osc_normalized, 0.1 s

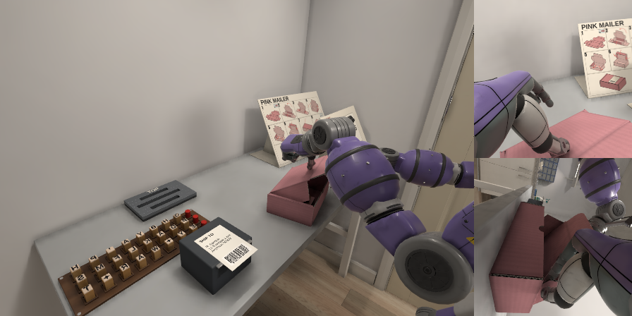R 480 -94 85, 93 26 -26, -17 93 33, 6, tips 15 24 123, 18 44 123, 6 45 63, -10 43 56. L 524 8 146, 11 -51 -85, -98 8 -17, 40, tips 16 -9 124, 15 -84 125, 6 -43 74, -10 -40 66. Base. Camera 252 673 449, 56 -73 -39, -79 -61 1

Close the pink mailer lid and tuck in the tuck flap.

[-0.041, -0.016, 0.008, 0.000, 0.000, 0.000, 0.69, 0.000, 0.017, 0.006, -0.007, 0.047, 0.000, 0.000, -0.004, 0.014, 0.000, -0.007, 0.014, 0.000, 0.000, 0.000, 0.000, 0.000, 0.000, 0.12, 0.000, 0.000, 0.000, 0.000, 0.000, 0.000, 0.000, 0.000, 0.000, 0.000, 0.000, 0.000, 0.000, 0.000, 0.000]
